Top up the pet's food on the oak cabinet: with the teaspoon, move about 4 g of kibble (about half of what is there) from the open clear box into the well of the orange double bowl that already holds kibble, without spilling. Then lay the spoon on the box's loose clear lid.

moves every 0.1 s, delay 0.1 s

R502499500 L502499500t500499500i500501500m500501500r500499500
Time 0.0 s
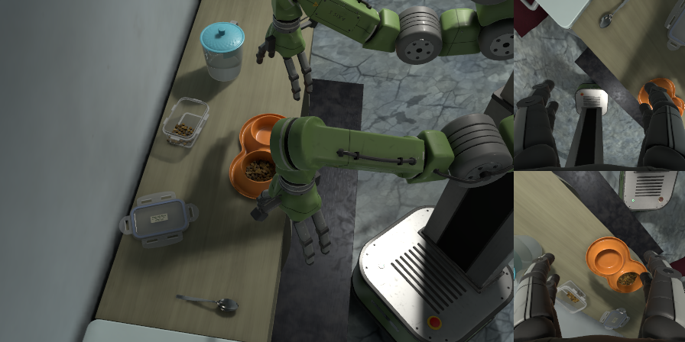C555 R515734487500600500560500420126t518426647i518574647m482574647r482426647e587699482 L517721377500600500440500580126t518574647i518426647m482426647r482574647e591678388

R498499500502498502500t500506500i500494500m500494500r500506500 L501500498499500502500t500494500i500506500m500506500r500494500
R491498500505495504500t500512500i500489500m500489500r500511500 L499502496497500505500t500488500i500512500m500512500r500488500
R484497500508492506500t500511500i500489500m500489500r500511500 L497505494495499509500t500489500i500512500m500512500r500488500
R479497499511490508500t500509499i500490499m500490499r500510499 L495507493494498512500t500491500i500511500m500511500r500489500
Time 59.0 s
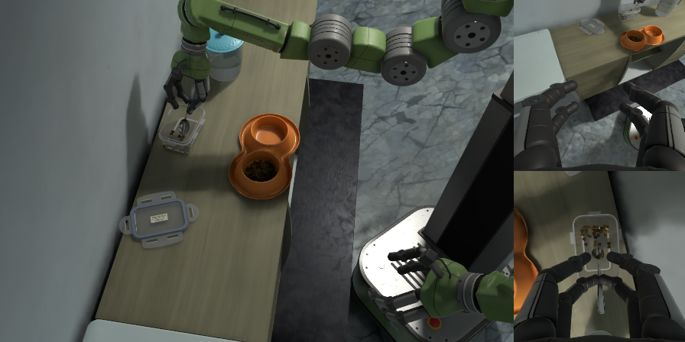C555 R453757480481594471407493537022t518481646i518519647m482506643r482493642e541711489 L559722349439569539555501583064t518540647i518460647m482460646r482540646e639727368

R495499484
R496499485
R497498486500501500500
R498499487499502501500
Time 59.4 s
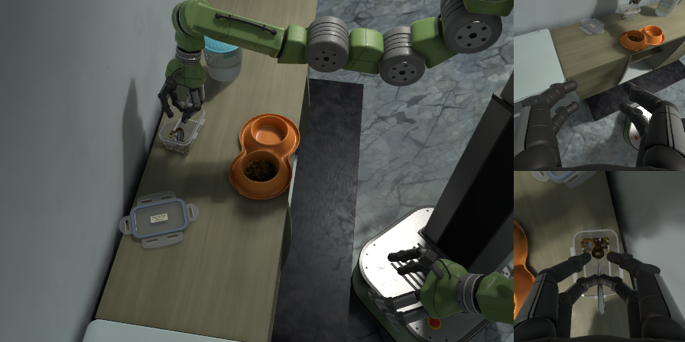C555 R450757473481594471408493537022t518481646i518519647m482506643r482493642e539709486 L559722349439569539555501583064t518540647i518460647m482460646r482540646e639727368

R499500491496502502500
R502501497493503504500
R506503503489505506500
R509505506485506507500
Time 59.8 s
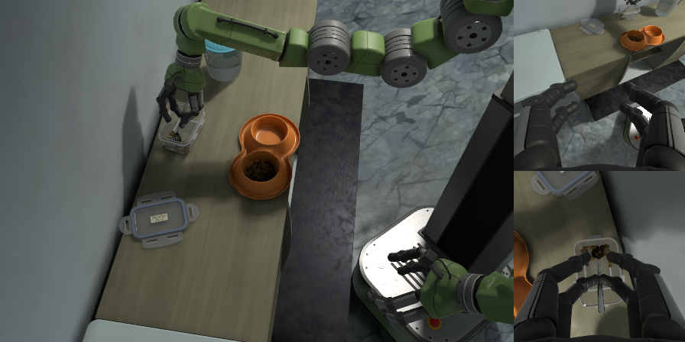C555 R450757472475590464410492542022t518481646i518519647m482506643r482493642e542714487 L559722349439569539555501583064t518540647i518460647m482460646r482540646e639727368

R509505509483504508500
R507504509484502508500
R505503508484499508500
R504501507484497508500
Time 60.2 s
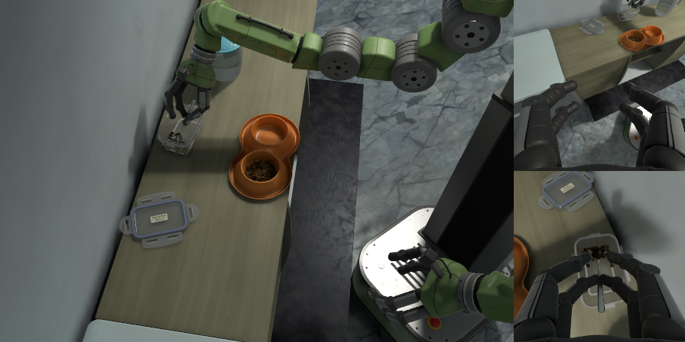C555 R453759475464576445412493547022t518481646i518519647m482506643r482493642e550723493 L559722349439569539555501583064t518540647i518460647m482460646r482540646e639727368

R505499508484499508500
R507497508485502508500
R510495506486506509500
R512494504487509509500
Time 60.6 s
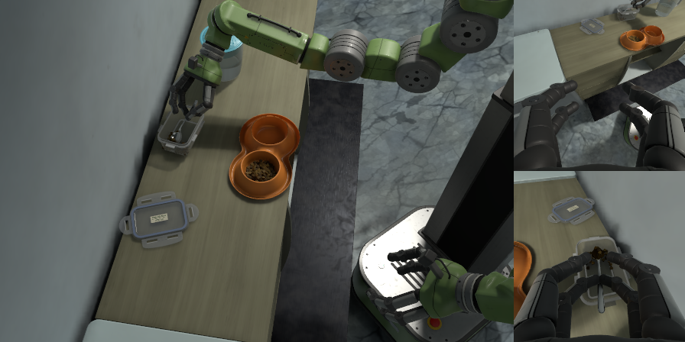C555 R454758478455558432414493551022t518481646i518519647m482506643r482493642e556730497 L559722349439569539555501583064t518540647i518460647m482460646r482540646e639727368

R515495502488512509500
R515495501488513509500
R515496499489513508500
R516496497490511508500
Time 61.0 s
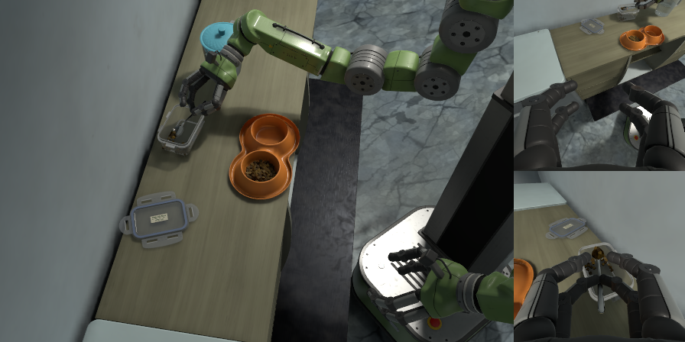C555 R459756478437540434425493566022t518481646i518519647m482506643r482493642e571741494 L559722349439569539555501583064t518540647i518460647m482460646r482540646e639727368

R520495495492506506500
R524495492494500504500
R528495490497493502500
R531496488499488501500
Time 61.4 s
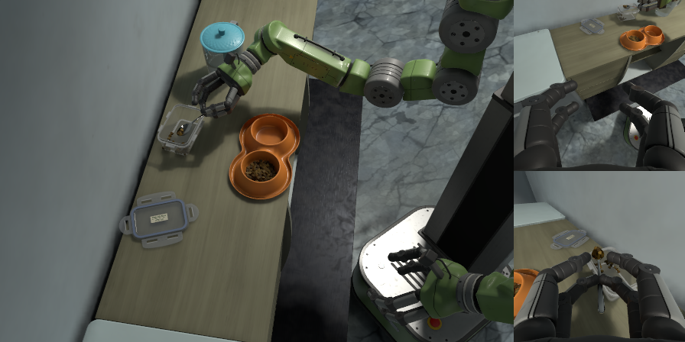C555 R468754475433531432427494568022t518481646i518519647m482506643r482493642e582746491 L559722349439569539555501583064t518540647i518460647m482460646r482540646e639727368

R533497488500486500500
R533498487500486500500
R533500487500486500500
R533501487500486500500
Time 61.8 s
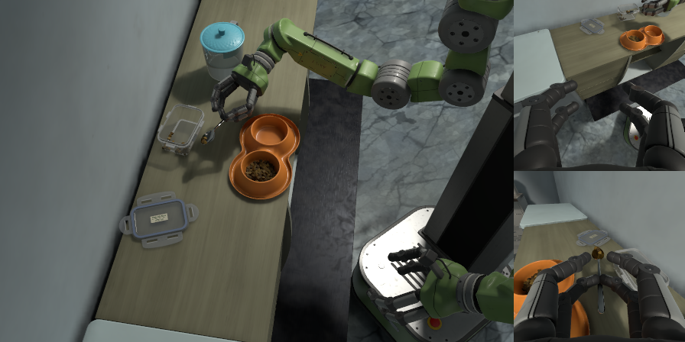C555 R483753469448531420415493552022t518481646i518519647m482506643r482493642e586746491 L559722349439569539555501583064t518540647i518460647m482460646r482540646e639727368

R533501487500486500500
R532502486500486500500
R532503486500486500500
R531505487500486500500
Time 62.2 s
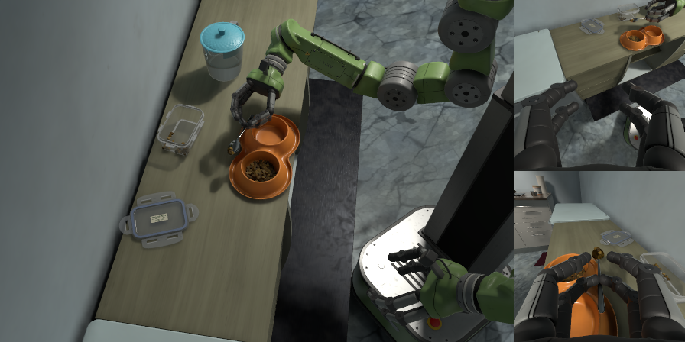C555 R495754464462530413408493538022t518481646i518519647m482506643r482493642e589746489 L559722349439569539555501583064t518540647i518460647m482460646r482540646e639727368

R528506489500487500500
R523505491500490499500
R514503494500493499500
R507501497
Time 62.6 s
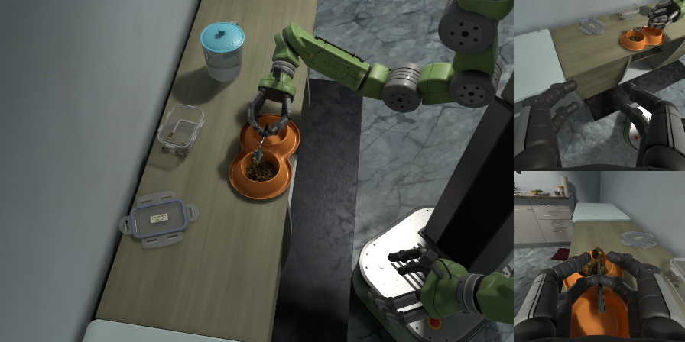C555 R504756461474531408403494525022t518481646i518519647m482506643r482493642e591746488 L559722349439569539555501583064t518540647i518460647m482460646r482540646e639727368

hold
hold
hold
hold
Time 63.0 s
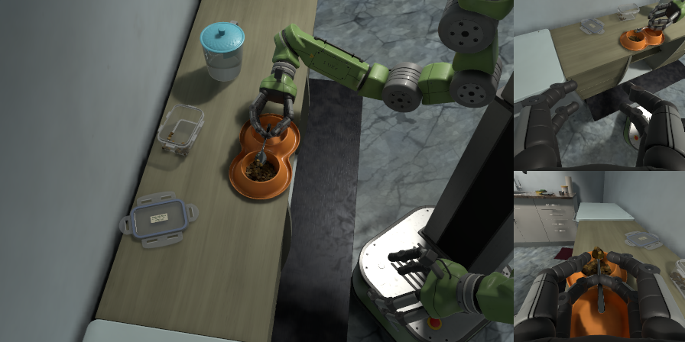C555 R505756460475531408403494524022t518481646i518519647m482506643r482493642e591746488 L559722349439569539555501583064t518540647i518460647m482460646r482540646e639727368

hold
R500496499505499500500
R500493498510498499500
R499490497515498499500
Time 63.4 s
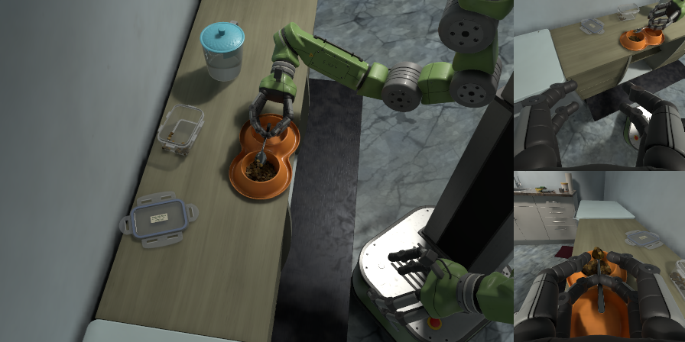C555 R505755460477537410403493522022t518481646i518519647m482506643r482493642e590745488 L559722349439569539555501583064t518540647i518460647m482460646r482540646e639727368

R499490496518498499500
R499489494520497499500
R499489493520497499500
R499490492520497499500
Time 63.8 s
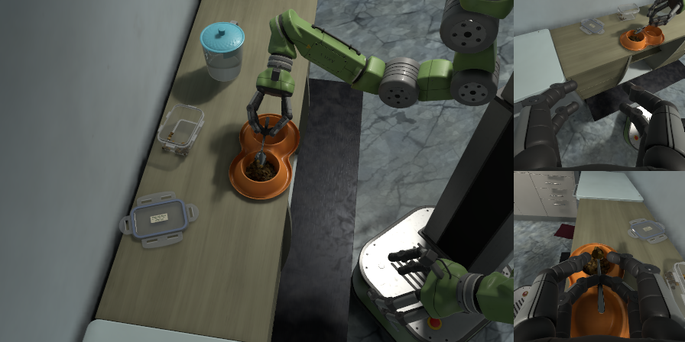C555 R504752458480560422402489516022t518481646i518519647m482506643r482493642e586740487 L559722349439569539555501583064t518540647i518460647m482460646r482540646e639727368

R499491492520497499500
R499491491520497499500
R499491490520497498500
R499492489520497498500
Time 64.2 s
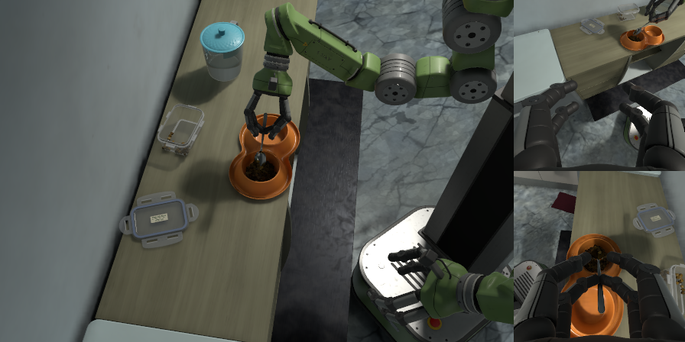C555 R503749455485580442401487509022t518481646i518519647m482506643r482493642e581733484 L559722349439569539555501583064t518540647i518460647m482460646r482540646e639727368

R500493489520497499500
R500493488520497499500
R500494487519497499500
R499495487519497499500
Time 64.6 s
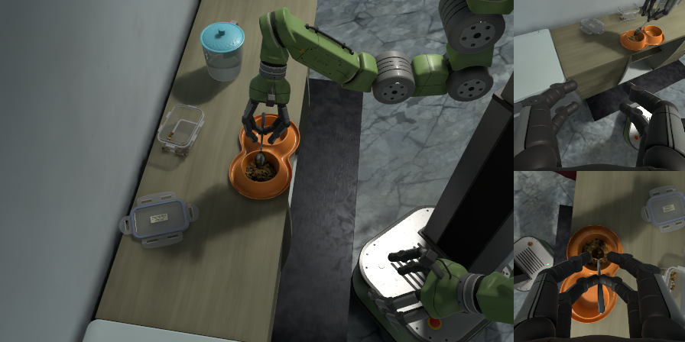C555 R503748450488593466401488501022t518481646i518519647m482506643r482493642e577726478 L559722349439569539555501583064t518540647i518460647m482460646r482540646e639727368

R499495487520497499500
R500496486520497499500
R500497486519497499500
R500498487518497499500
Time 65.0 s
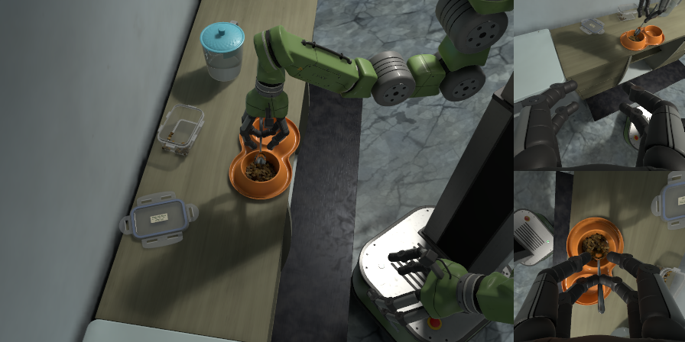C555 R502747446491599493401490493022t518481646i518519647m482506643r482493642e574720469 L559722349439569539555501583064t518540647i518460647m482460646r482540646e639727368

R500496488517498499500
R500491492513499500500
R499486497508500500500
R492485508501502500500
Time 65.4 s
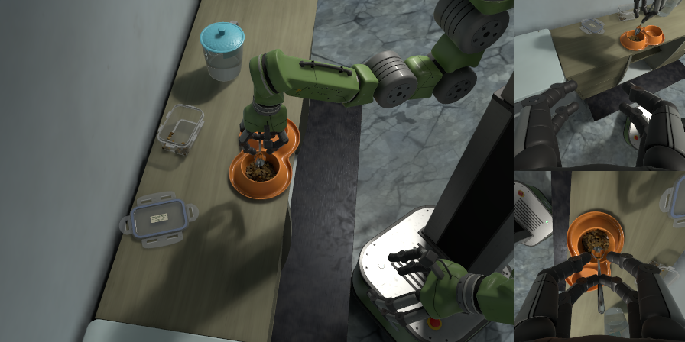C555 R501743443492599512401493490022t518481646i518519647m482506643r482493642e572712463 L559722348439569539555501583064t518540647i518460647m482460646r482540646e639727368

R483486520495505501500
R472491533491508502500
R465496540489510502500
R468499537489509502500
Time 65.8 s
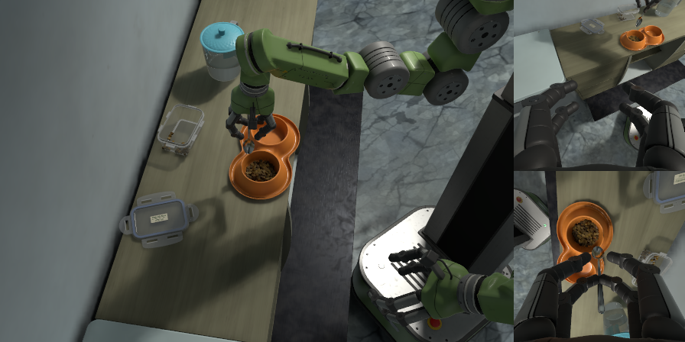C555 R491740453492600502400492501022t518481646i518519647m482506643r482493642e564709469 L559722349439569539555501583064t518540647i518460647m482460646r482540646e639727368

R475499529491507502500
R480499524493506502500e487495515
R481498523493506502500e488493514
R481498523493506502500e487495514
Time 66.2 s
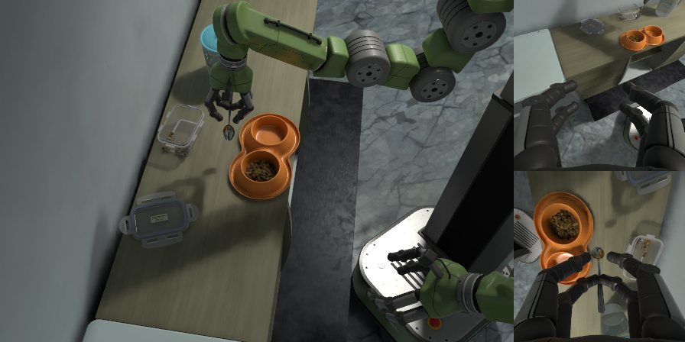C555 R480740464490599492401491511022t518481646i518519647m482506643r482493642e558707476 L559722349439569539555501583064t518540647i518460647m482460646r482540646e639727368

R481500523493507502500e485499514
R481500523494507502500e486498514
R480500525493506502500
R474499531491508502500
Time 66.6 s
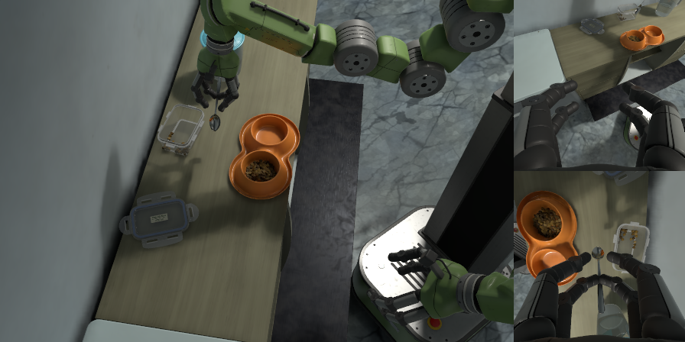C555 R472740474487598483403491521022t518481646i518519647m482506643r482493642e552706482 L559722349439569539555501583064t518540647i518460647m482460646r482540646e639727368

R468500538489510502500
R468500537489510503500e476496526 Le499499499
R475500530491508503500e482497522
R486499517495505502500e490498513
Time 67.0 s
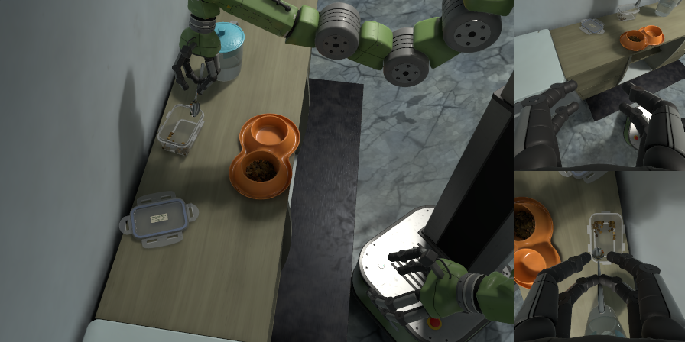C555 R459741487483594471406493535022t518481646i518519647m482506643r482493642e543703492 L559722349439569539555501583064t518540647i518460647m482460646r482540646e639727368

R495498507e496498505
Re499501500
hold
hold
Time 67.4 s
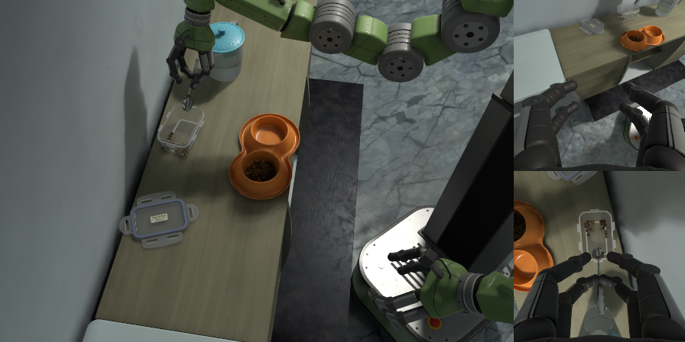C555 R457740489481593470407493537022t518481646i518519647m482506643r482493642e542702494 L559722349439569539555501583064t518540647i518460647m482460646r482540646e639727368

hold
R506505493500502500500
R510512486500505501500
R511518482501506501500
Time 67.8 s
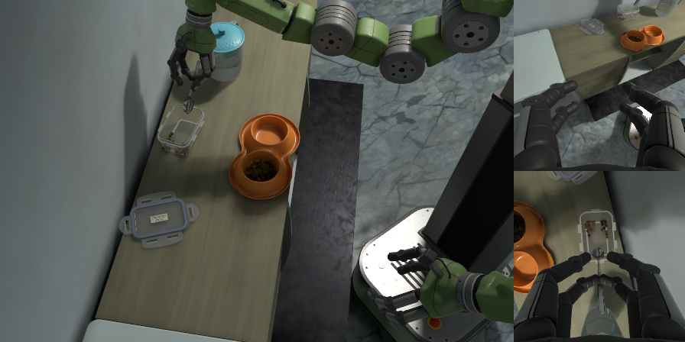C555 R459743487480593470408493540022t518481646i518519647m482506643r482493642e545706492 L559722349439569539555501583064t518540647i518460647m482460646r482540646e639727368

R510521481501505501500
R506524485
R502524489
R498518490
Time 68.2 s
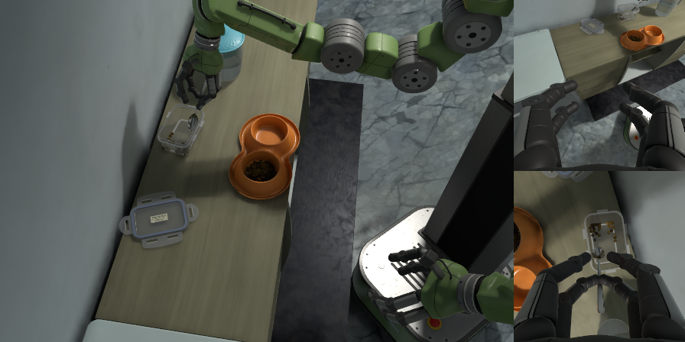C555 R461753480478593472410491544022t518481646i518519647m482506643r482493642e549714488 L559722349439569539555501583064t518540647i518460647m482460646r482540646e639727368

R497512488
R495505485
R495501484
R495499484
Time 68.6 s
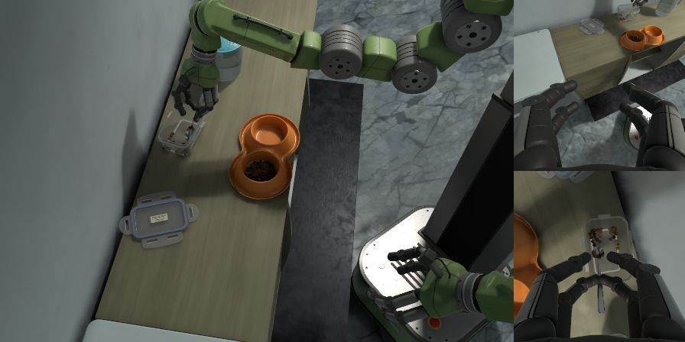C555 R458757475478594472410492543022t518481646i518519647m482506643r482493642e547715486 L559722349439569539555501583064t518540647i518460647m482460646r482540646e639727368

R495498485
R495499487
R496499489499501501500e494501495 Le499499499
R498500492496501502500
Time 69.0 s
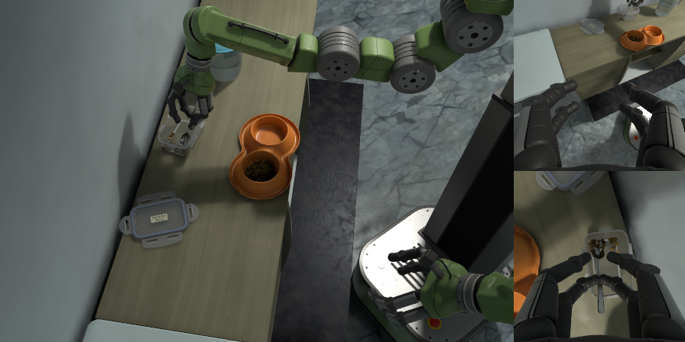C555 R456757469478593472410492544022t518481646i518519647m482506643r482493642e545714483 L559722349439569539555501583064t518540647i518460647m482460646r482540646e639727368

R501501497493501504500
R505503503489502506500
R507505507485503508500
R508505509484502509500
